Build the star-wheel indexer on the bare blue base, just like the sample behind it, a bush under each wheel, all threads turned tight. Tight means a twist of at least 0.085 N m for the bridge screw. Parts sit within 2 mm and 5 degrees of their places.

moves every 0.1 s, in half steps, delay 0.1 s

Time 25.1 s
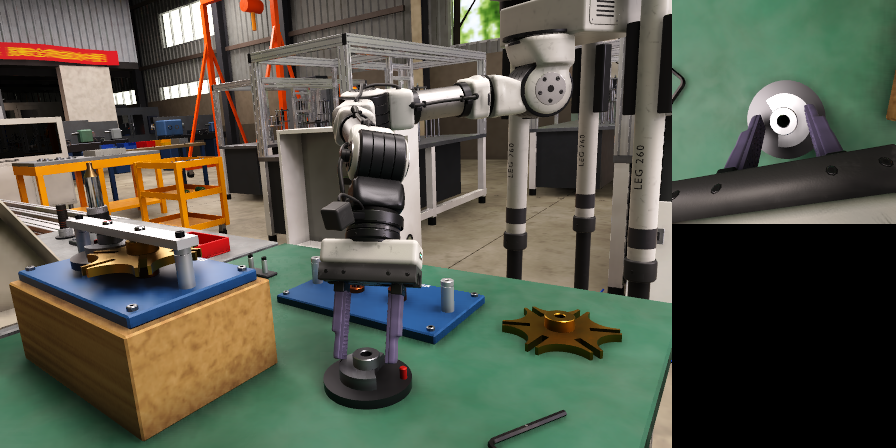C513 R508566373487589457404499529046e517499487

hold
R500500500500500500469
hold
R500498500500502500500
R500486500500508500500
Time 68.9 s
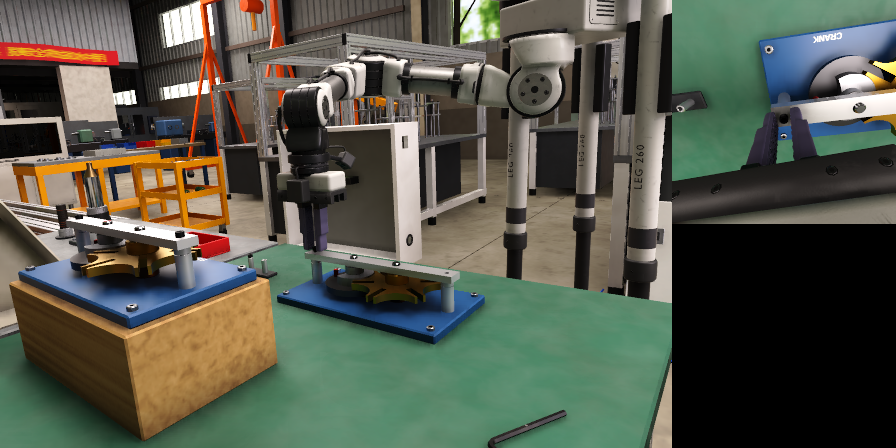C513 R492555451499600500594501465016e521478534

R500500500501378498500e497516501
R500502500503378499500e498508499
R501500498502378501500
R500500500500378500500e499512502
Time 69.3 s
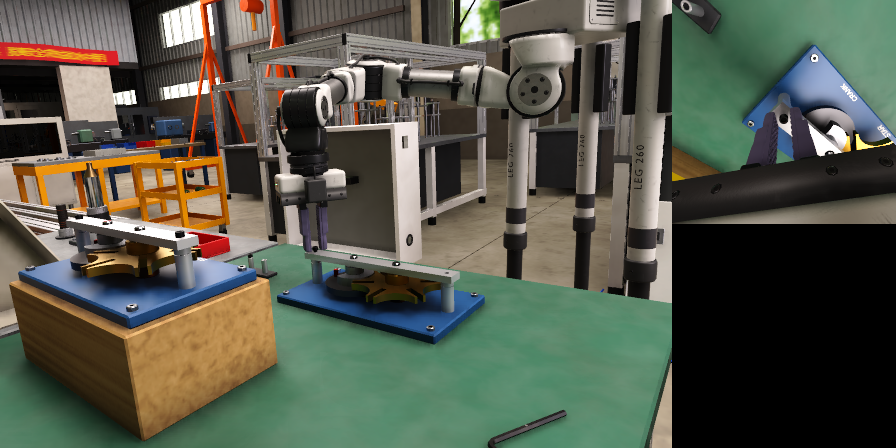C513 R492555451500600500586500550016e521481535

R500500500500378500500
R499500502502378501500e498508499
R500500500502378501500
R500500500500378500500e501504503
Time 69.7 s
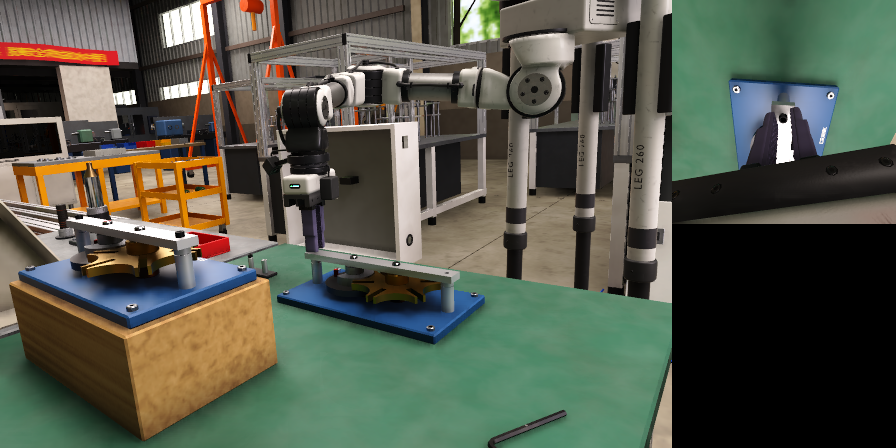C513 R491554451500600501516500599016e521484535

R500502500500378500500
R500500500500378500500e501504503
R500500500500378500500
R500500500502386501484e501504503
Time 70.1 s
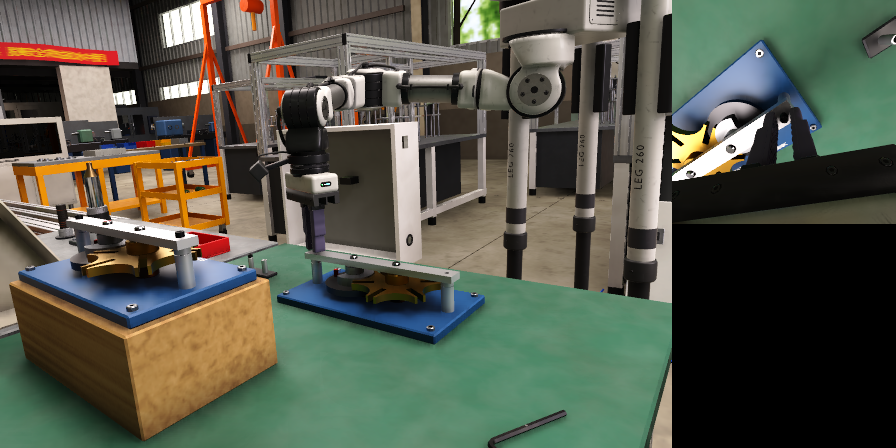C513 R492555451500600500433500574016e521485536

R500500500500428500500
R500500500500472500500
hold
hold
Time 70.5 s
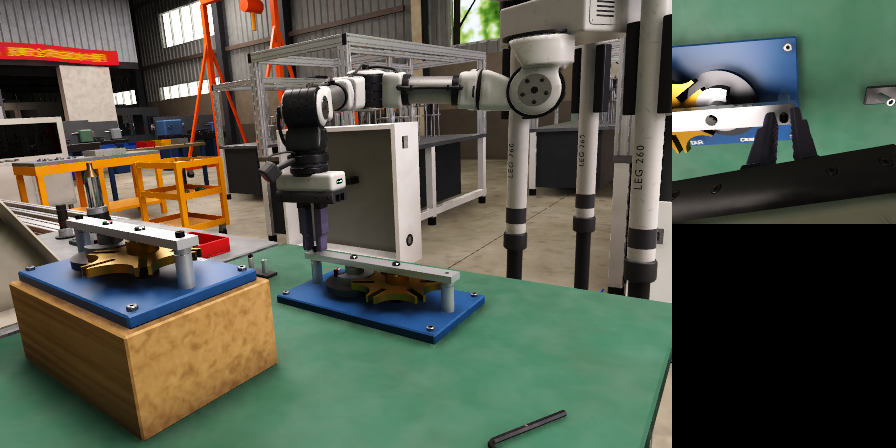C513 R491555451500600500413500549009e521486536

hold
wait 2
R500500500500550500500
R500500500500598500500e499494497
R500500500498620499500
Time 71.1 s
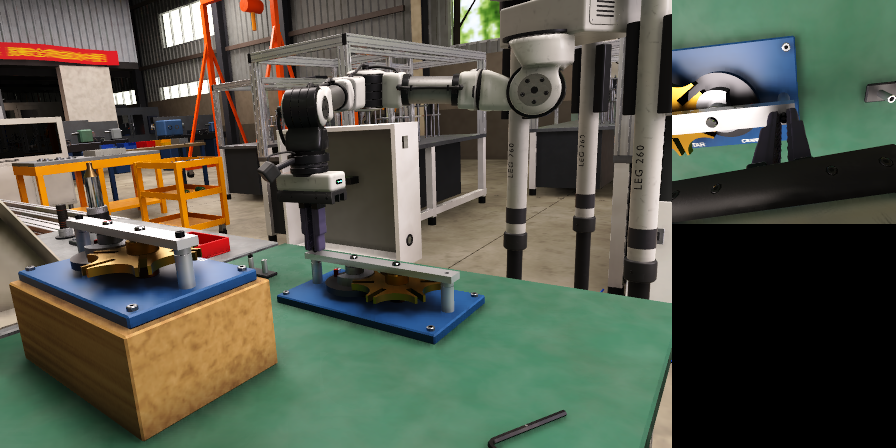C513 R491555451500600500427500568009e521485536

R500500500498622499500e502490501
R500500500500622500500
R500500500500622500500e501486498
R500500500500622500500
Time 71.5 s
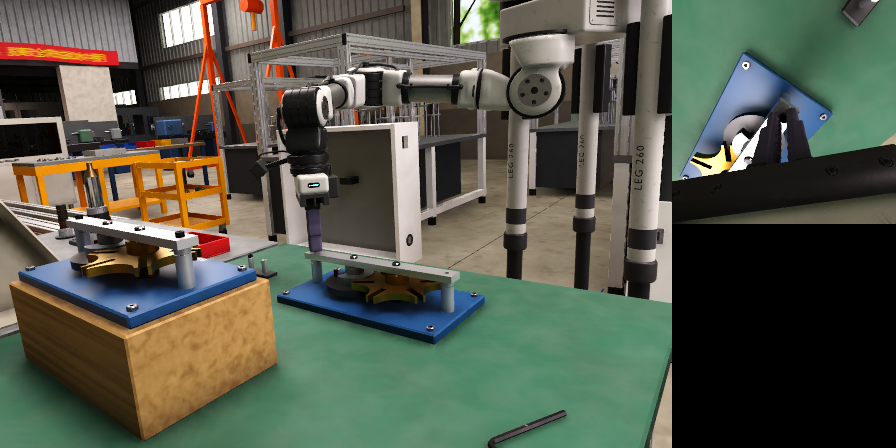C513 R492555450500600500506500600009e521484535

R500500500500622500500e501486498
R500500500500622500500
R500500500500622500500e501486498
R499500502498622499500
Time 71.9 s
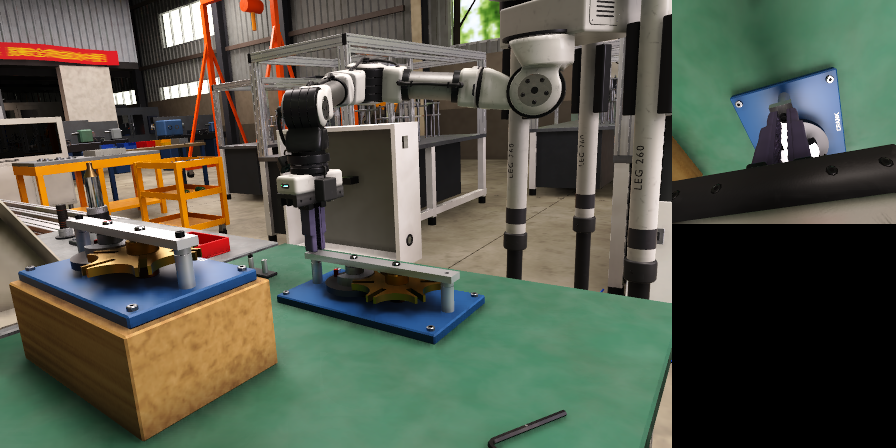C513 R491555450500600500581500558009e521481535

R499500502498622499500e501486498
R500500500498622499500
R502500501500622500500e502482497
R502498501500622500500
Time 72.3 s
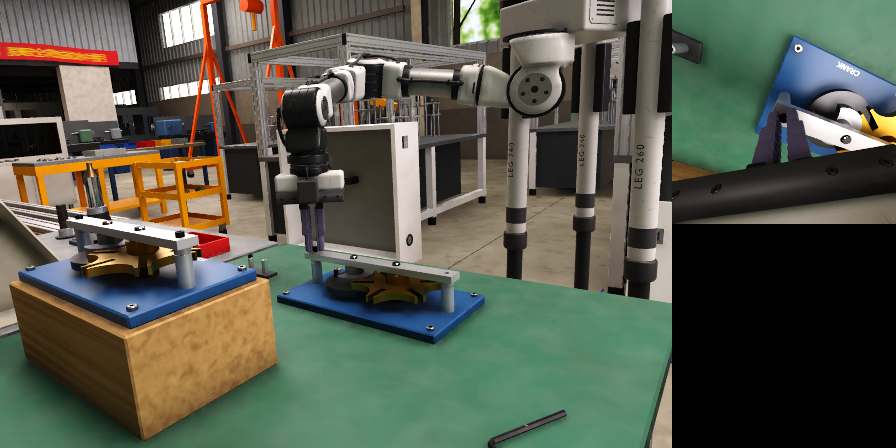C513 R491555450500600500597500474009e521479534

R502498501500622500500e502482497
R502498501498622499500
R502498501498622499500e502482497
R502498501498622499500
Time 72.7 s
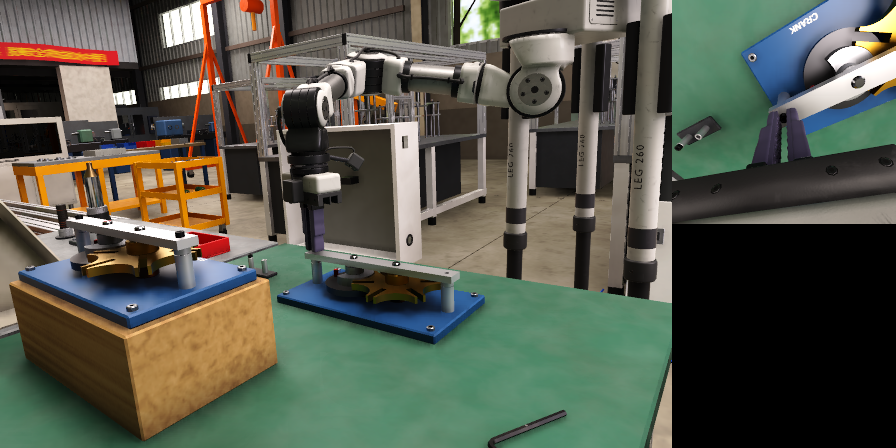C513 R491555450499600500541500409009e522476534

R502498501498622499500e503478492
R502498501498622499500
R500498500498622499500e504474490
R501498498498622499500
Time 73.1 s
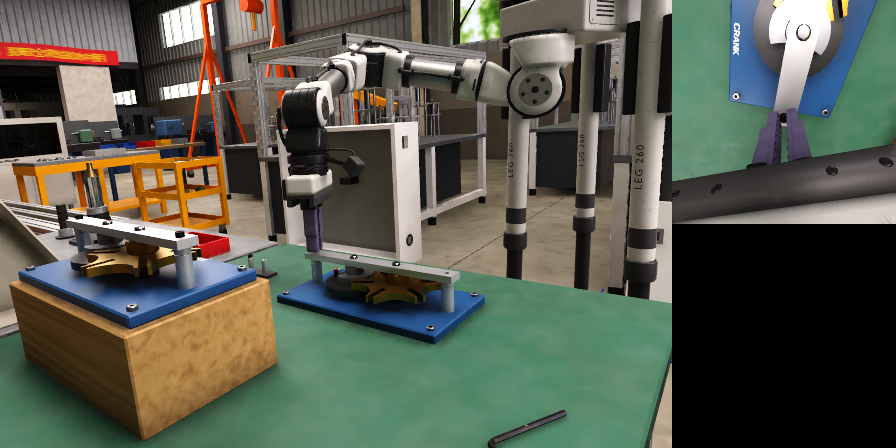C513 R491555451500600500455500411009e522471532

R501498498498622499500e504476490
R501498498498622499500
R501498498500614500510e505476492
R500498500499572502508
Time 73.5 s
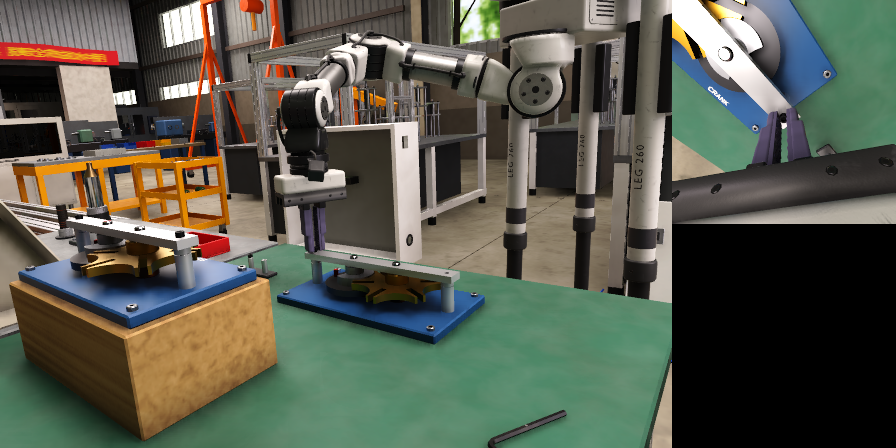C513 R491555451500600500402500478009e523467530

R500498500499528502500
hold
hold
hold
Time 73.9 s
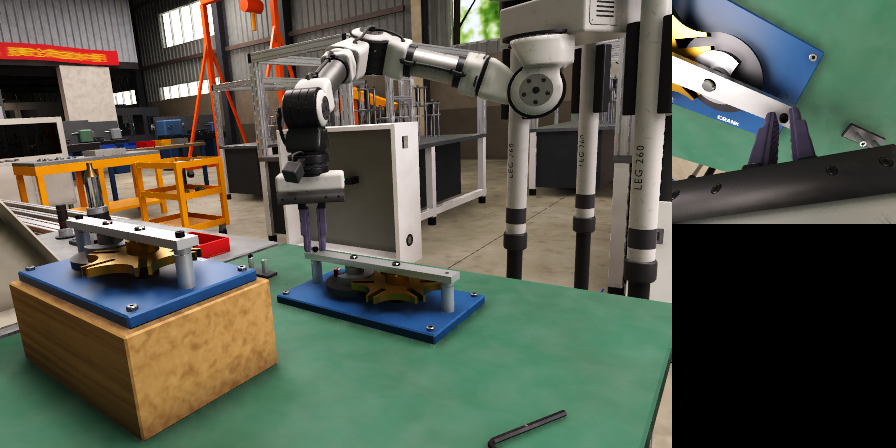C513 R492555451499600500400499500017e523466530

R500500500
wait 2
R500502500500450500500
R500502500501400498500e496520507
R500502500503380499500
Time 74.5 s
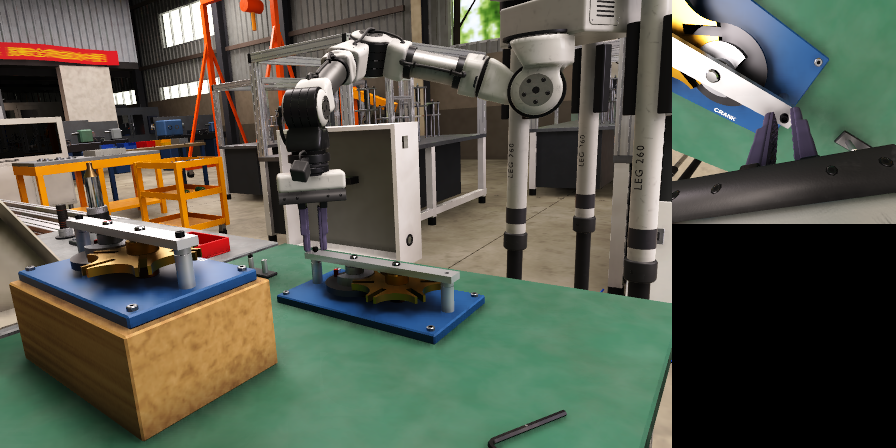C513 R491555451500600500406500466017e523468531

R500500500502378501500e496520507
R500500500500378500500
R500500500500378500500e497520508
R500502500502378501500
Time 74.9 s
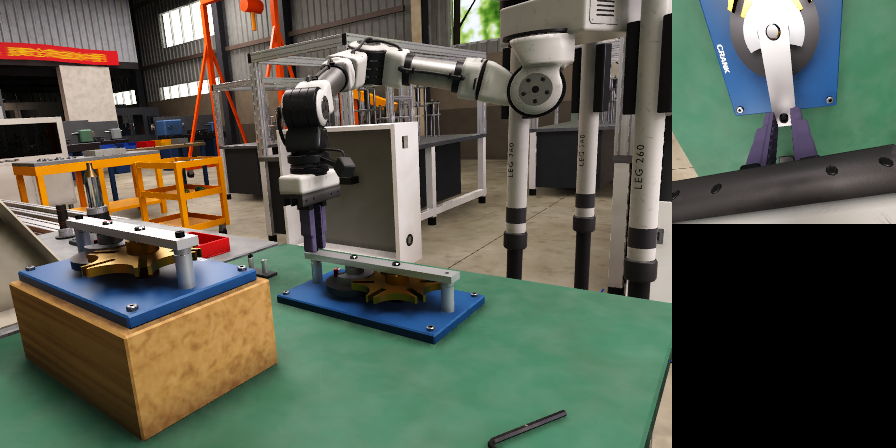C513 R492555451500600500467500406017e522473533

R500500500502378501500e498514503
R500500500502378501500
R499500502502378501500e498516503
R500502500501378498500
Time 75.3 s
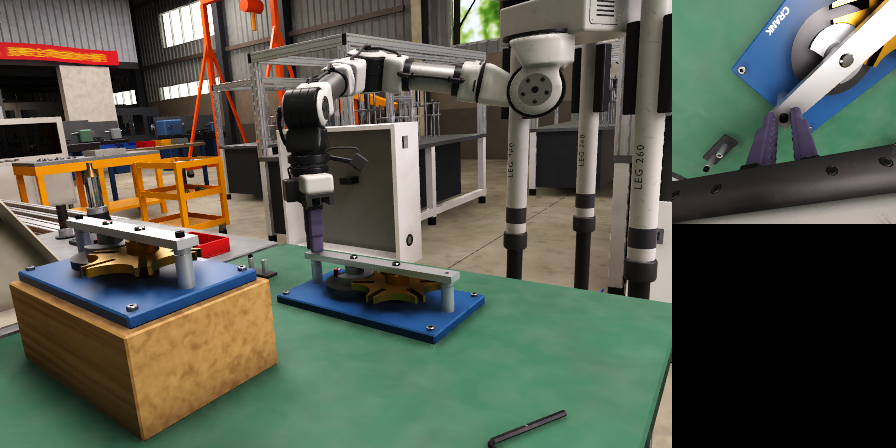C513 R491555451499600500552500415017e522477534

R500500500501378498500e498516503
R500500500502378501500e499510502
R500500500501378503500
R500500500502378501500e499512502
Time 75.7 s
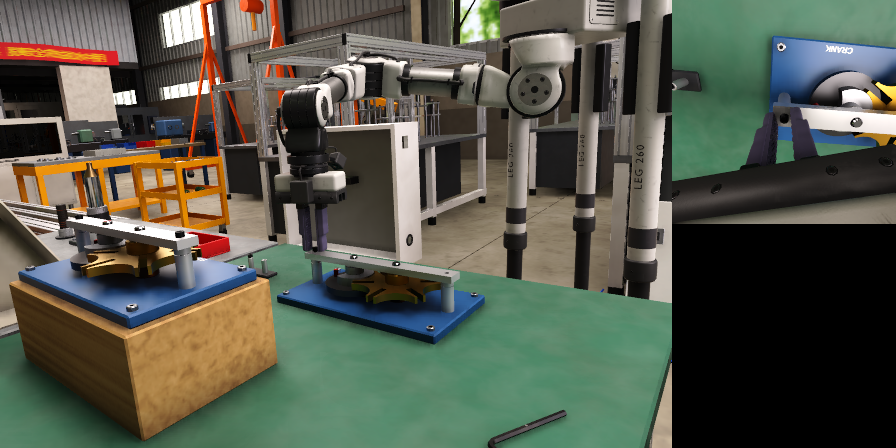C513 R491555450500600500599500486017e521480535

R500500500503378499500
R501500498500376500500e499510502
R501500498500376500500
R499500502502378501500e501504503
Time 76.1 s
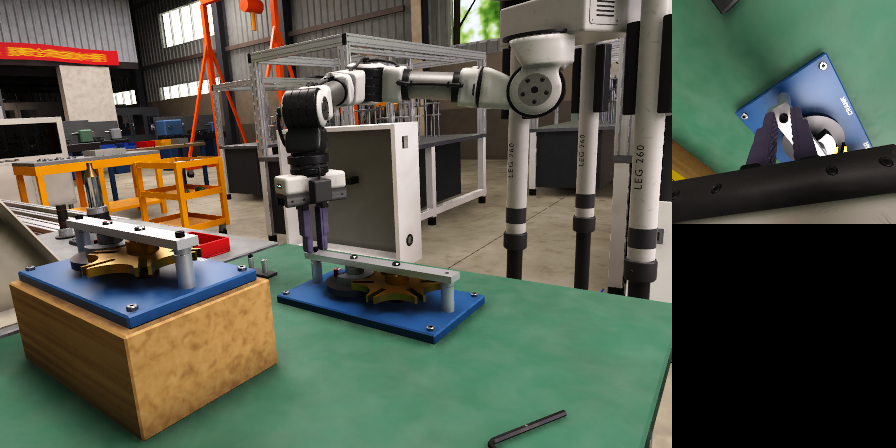C513 R491555450500600500573500569017e521483535

R500500500502378501500
R500500500500378500500e498508499
R500500500500378500500
R500500500502378501500e501504503
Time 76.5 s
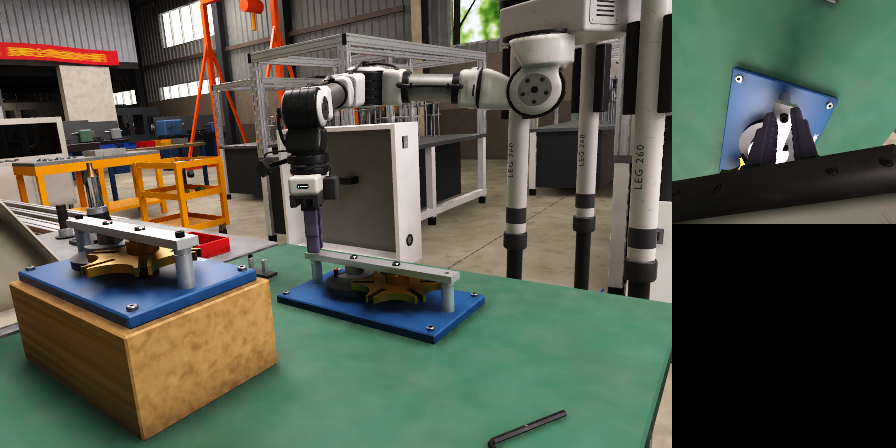C513 R491555451500600500493500600017e521484535

R500502500502378501500
R500500500500378500500e501506503
R500500500500386500484
R500500500500428500500
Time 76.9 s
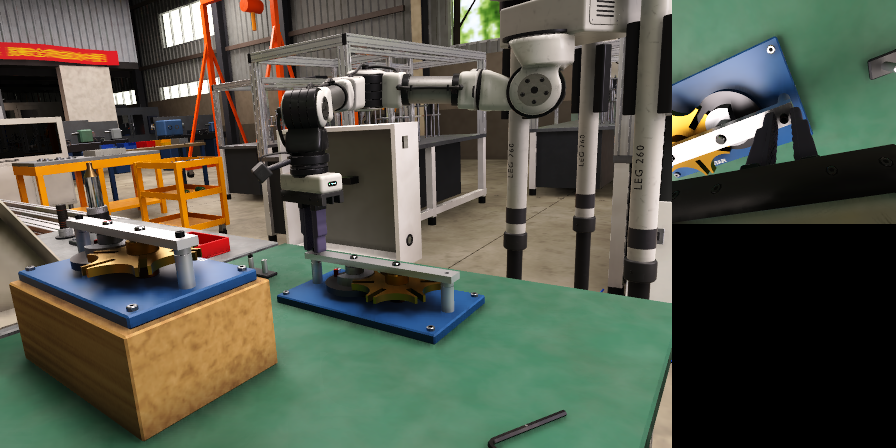C513 R491555451500600500419500559017e521486536

R500500500500472500500
R500500500
hold
hold
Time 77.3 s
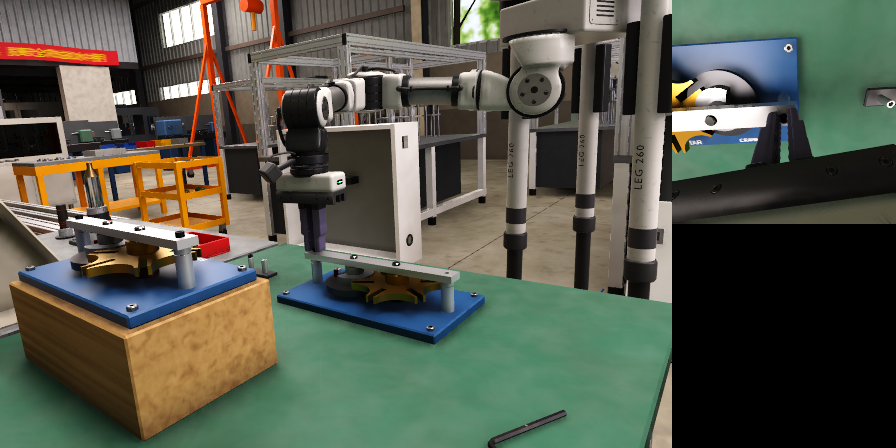C513 R491555450500600500413500548009e521487536

hold
hold
R500500500500548500500e499494497
R500500500500598500500e499488494
R500500500500620500500
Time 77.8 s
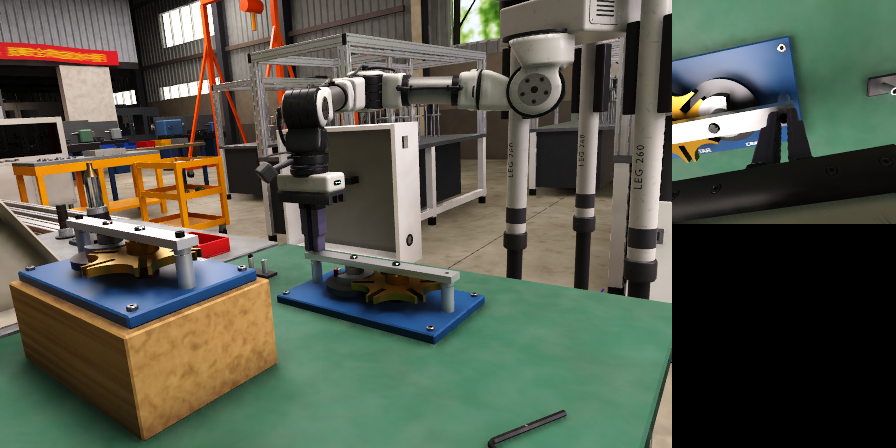C513 R491555451500600500434500575009e521485536

R500500500498622499500e502490501
R500500500498622499500
R500500500500622500500e502490501
R500500500500622500500
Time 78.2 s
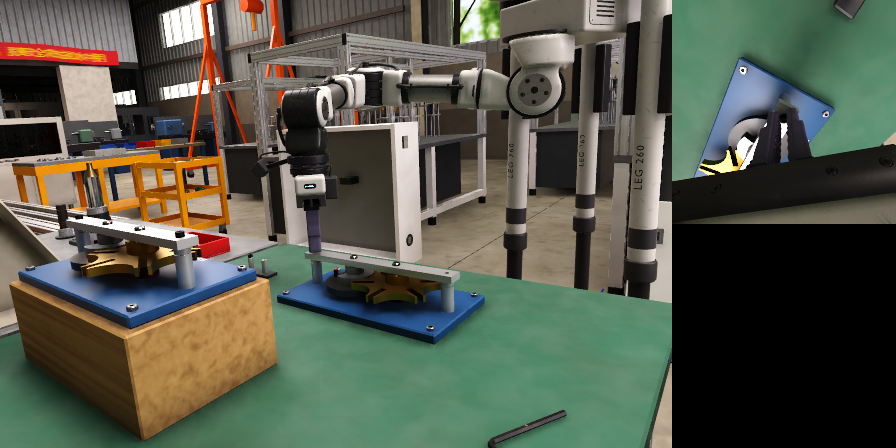C513 R491555450500600500516500599009e521484535

R500500500498622499500e501486498
R500500500498622499500
R500500500500622500500e501486498
R500500500500622500500
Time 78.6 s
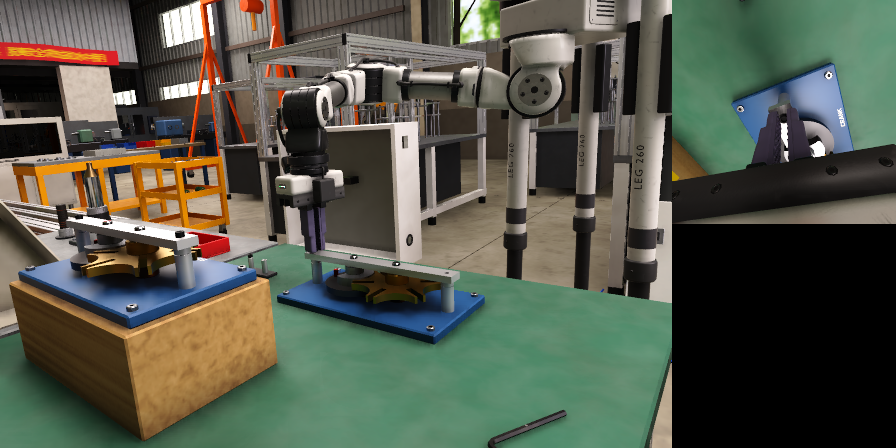C513 R491555451500600500587500550009e521482535

R500500500500622500500e501486498
R500498500498622499500
R500498500498622499500e503482499
R500498500498624499500
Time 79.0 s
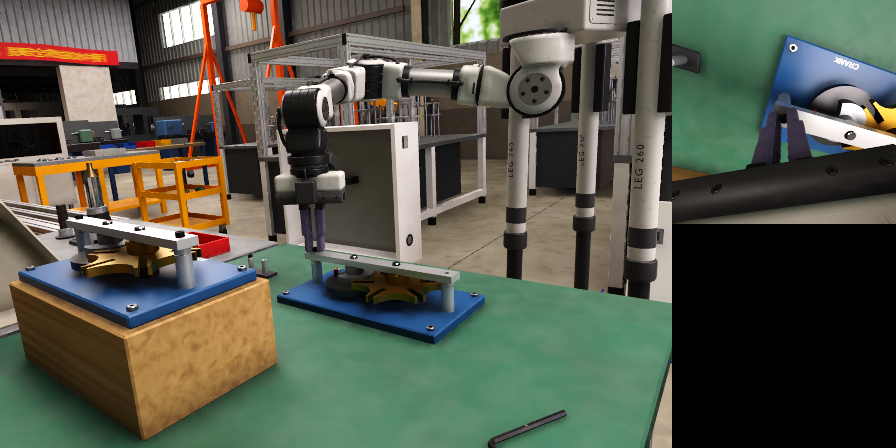C513 R491555451500600500593500464009e521479534

R500498500500624500500e502482497
R500498500500622500500
R500498500498622499500e502482497
R500498500498622499500
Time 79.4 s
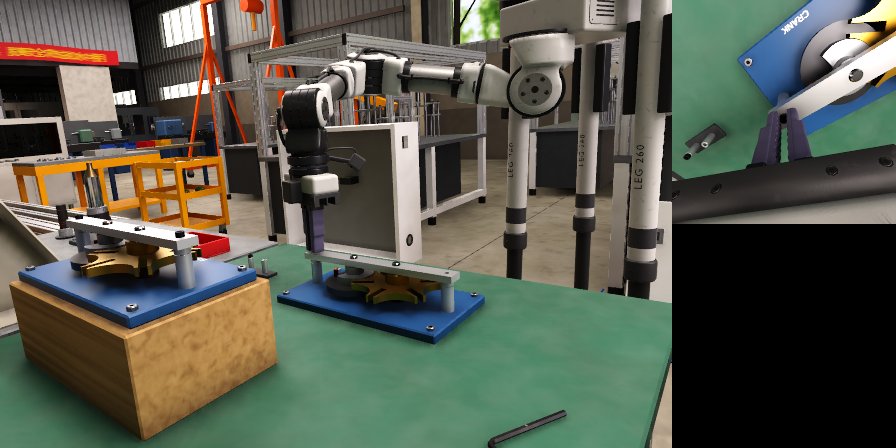C513 R491555451500600500531500405009e521476533

R500498500500622500500e503480495
R500498500500622500500
R500498500499622502500e504474493
R500498500497622501500
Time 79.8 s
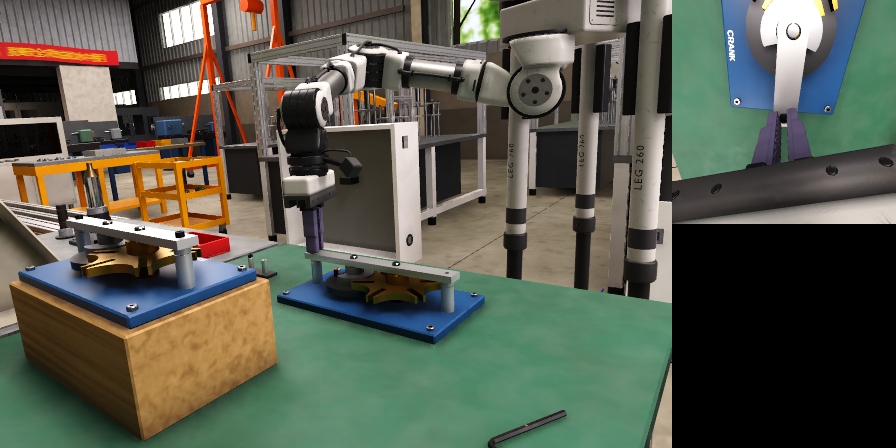C513 R491555451500600500446500416009e522472532

R500498500497622501500e504476493
R500498500498622499500
R500498500500614500510e503476488
R500498500500574500507
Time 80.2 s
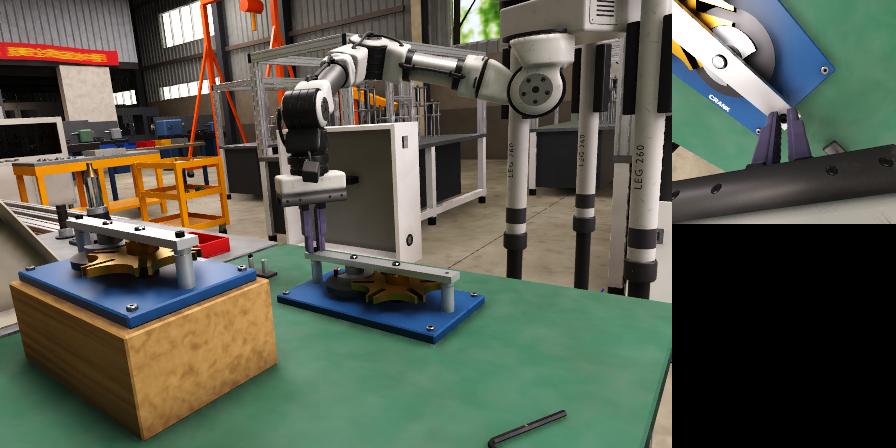C513 R491555451500600500401500487009e523468531

hold
R500498500500504500500
hold
hold
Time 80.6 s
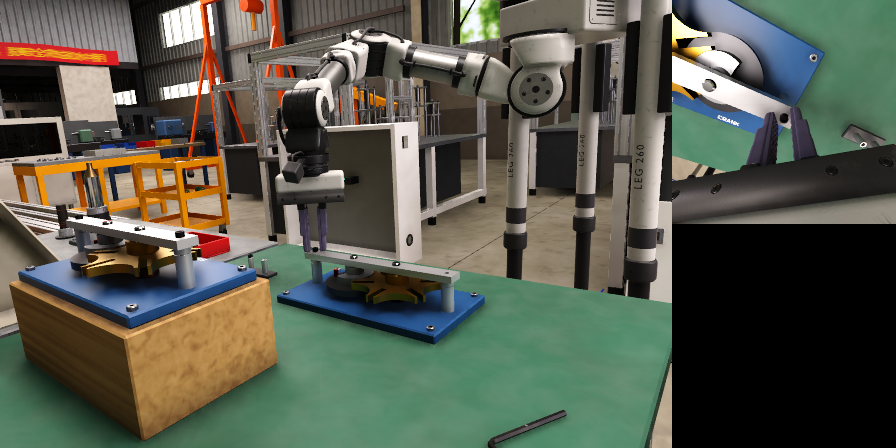C513 R492555451500600500400500500016e523467530

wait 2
R500500500500450500500
R500502500500402500500e497518508
R500502500500380500500
R500500500502378501500e497518508
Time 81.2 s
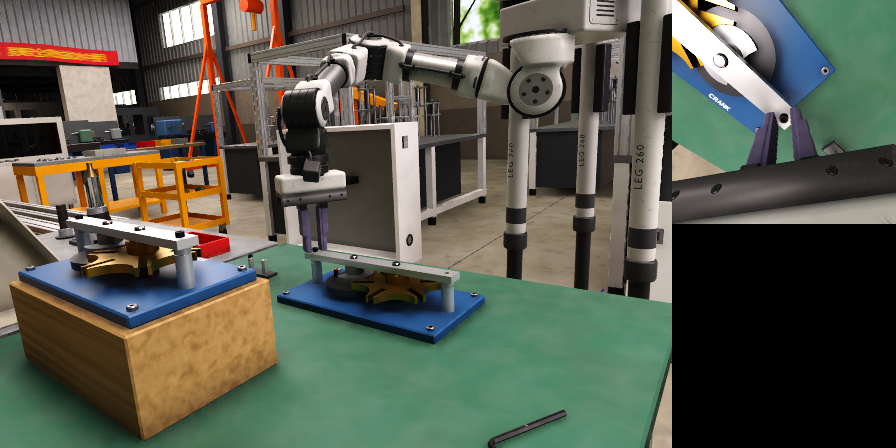C513 R491555451500600500416500447016e522470532

R500500500502378501500
R500502500502378501500e497518505
R500500500502378501500
R502500501503378499500e498516503
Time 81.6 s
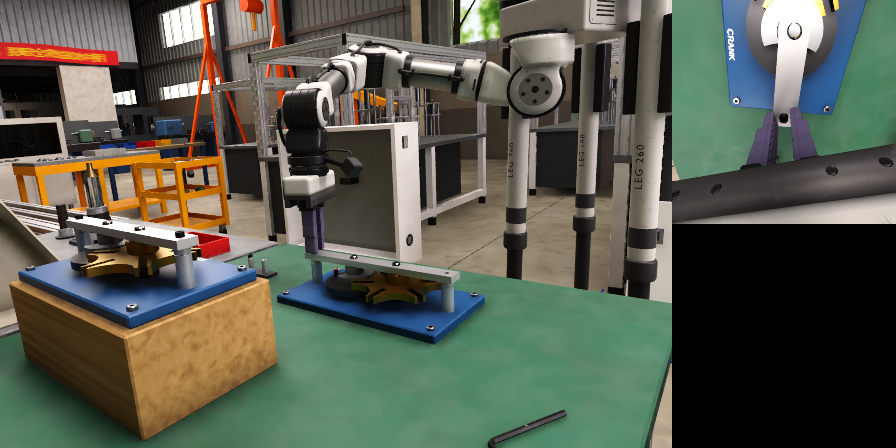C513 R491555450499600500488500401016e522474533

R500500500503378499500
R500500500500378500500e498516503
R500500500500378500500
R500500500502378501500e500510504
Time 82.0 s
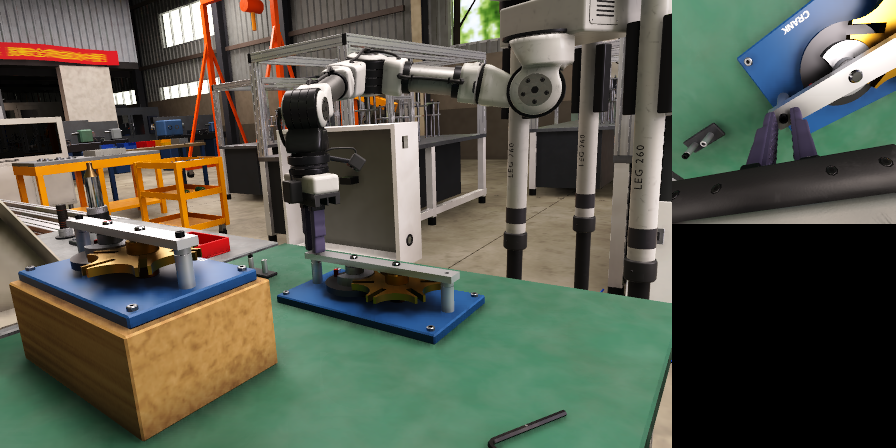C513 R491555451500600500570500428016e521478534

R500502500502378501500
R500500500502378501500e499512502
R500500500501378498500
R500500500503378499500e499510502
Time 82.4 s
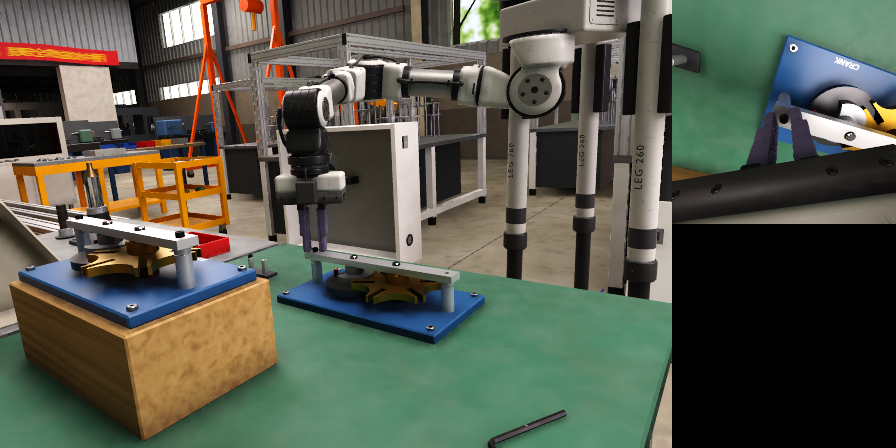C513 R491555451500600500600500509016e521481535

R500502500500378500500e498506499
R500500500500376500500
R500500500500378500500e499512502
R500500500502378501500
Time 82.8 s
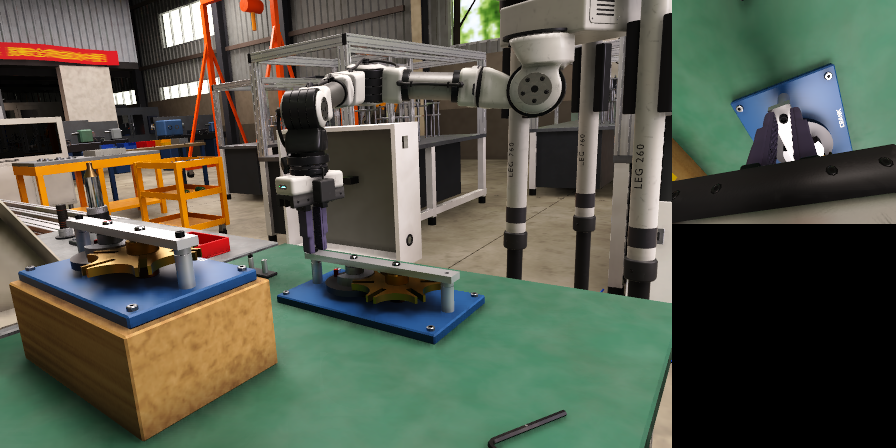C513 R491555451500600500556500583016e521483535

R500500500502378501500e501506503
R500500500500378500500
R500500500500378500500e501504503
R500500500500378500500
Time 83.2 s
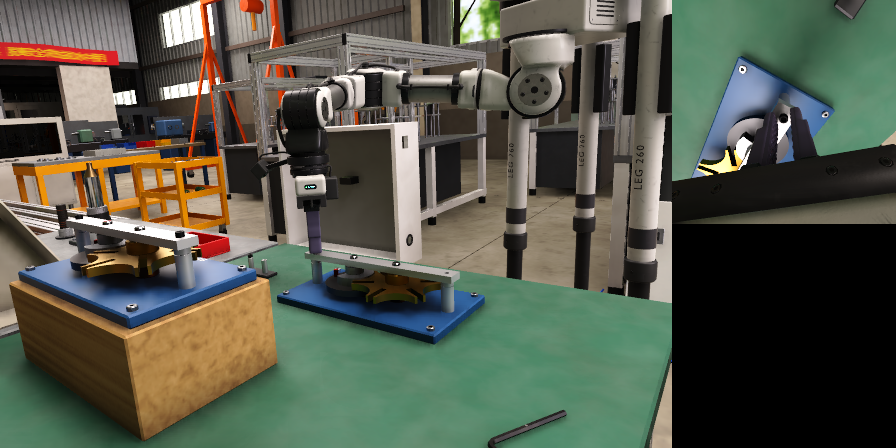C513 R491555451500600500471500596016e521485535

R500500500502378501500e501504503
R500500500500386500484
R500500500500426500500
hold
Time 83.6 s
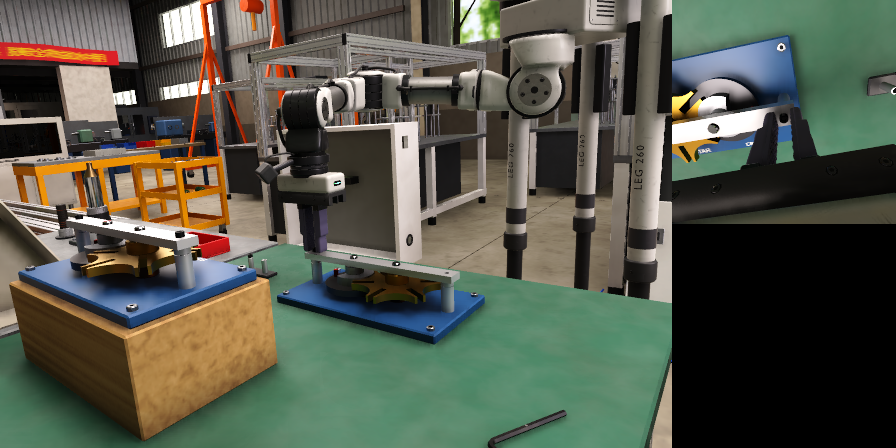C513 R491555451500600500414500550009e521487536

R500500500500496500500
hold
hold
R500500500500550500500e499492497
R500500500500598500500e502486501
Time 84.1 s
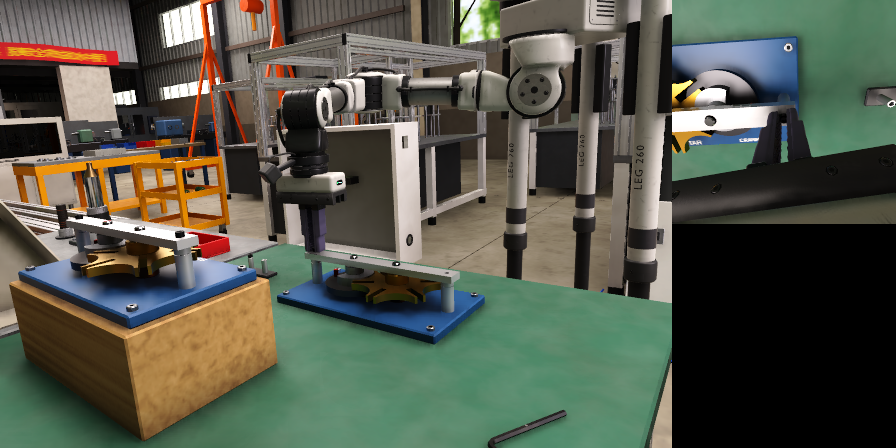C513 R491555451500600500420500559009e521486536

R500500500500620500500
R500500500500622500500e502490501
R500500500500622500500
R500500500500622500500e499492497
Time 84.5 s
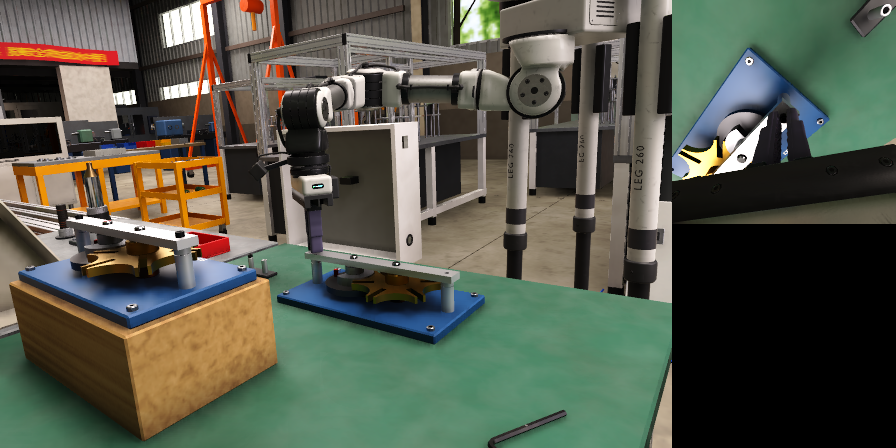C513 R492555451500600500494500600009e521484535

R500500500500622500500e502488501
R500500500497622501500
R500500500497622501500e502490501
R500500500500622500500
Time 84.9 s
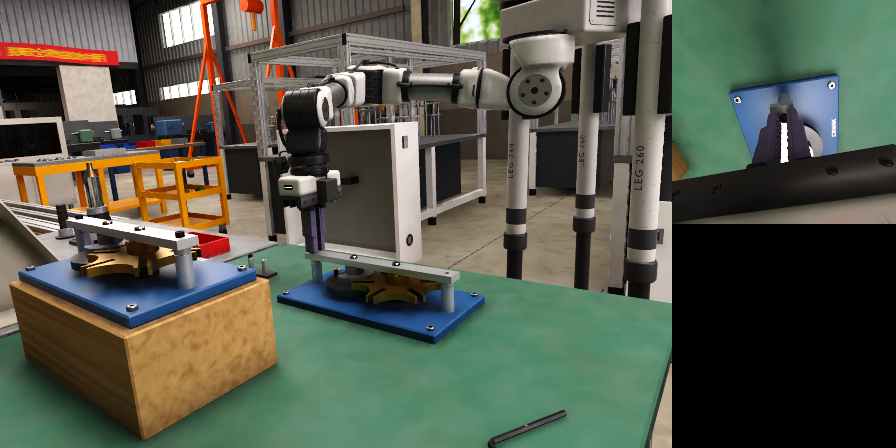C513 R491555450500600499574501567009e521483535

R500500500501622498500e500484496
R500500500498622499500
R500500500498622499500e501488498
R500498500498622499500
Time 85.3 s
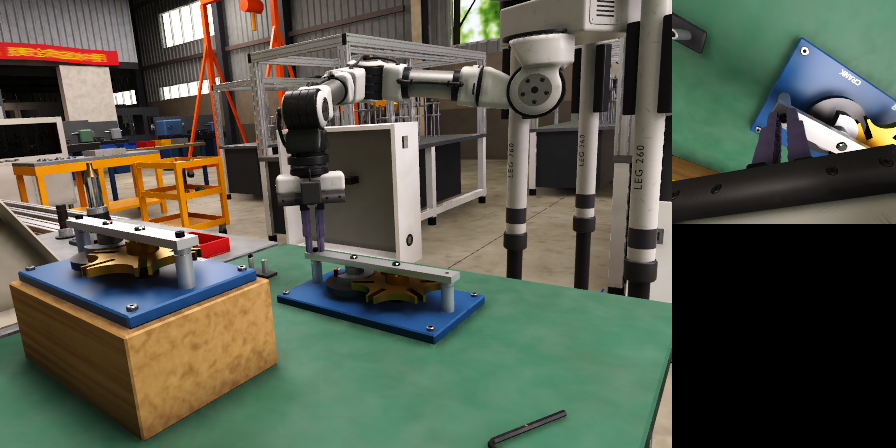C513 R491555450500600500599500485009e521480535

R502498501500624500500e502482497
R502498501500624500500
R502498501498622499500e502482497
R500498500498622499500
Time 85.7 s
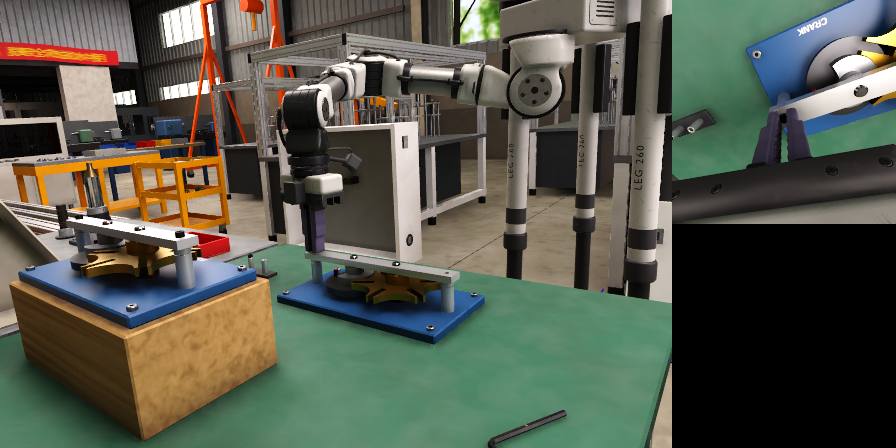C513 R491555450500600500551500414009e521477534

R500498500498622499500e502482494
R500498500498622499500
R500498500498622499500e503480495
R500498500498622499500
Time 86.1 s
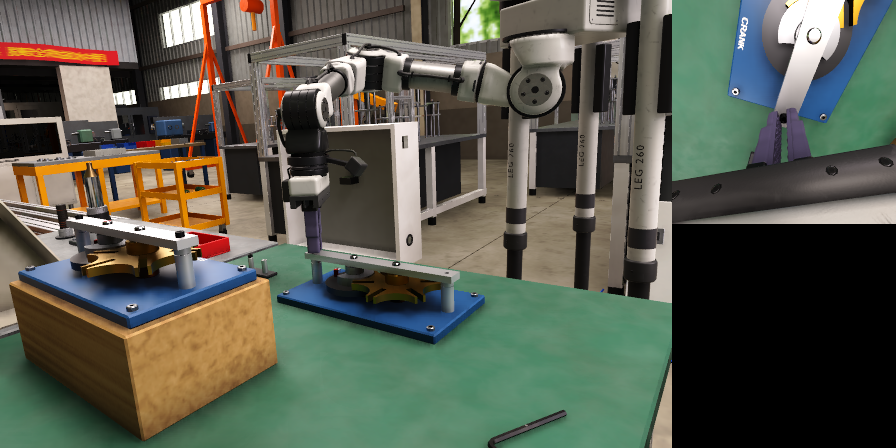C513 R491555451500600500465500406009e522474533

R500498500500622500500e503478492
R500498500500622500500
R500498500499622502500e504476493
R501498498497614501510e505472492
